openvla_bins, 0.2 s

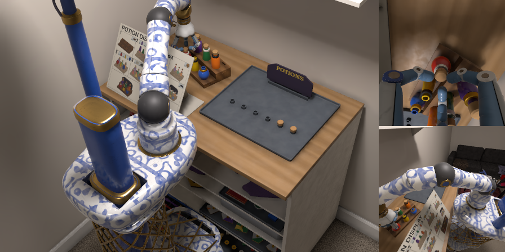R -13 -353 2210, 7 69 72, 84 -43 32, 26, tips 0 -25 130, 16 9 129, -17 11 129. Base. Camera 1409, -7 -70 -71

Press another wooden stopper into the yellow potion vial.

140 138 101 128 124 124 56 128 128 129 131 130 130 126 129 130 128 128 128
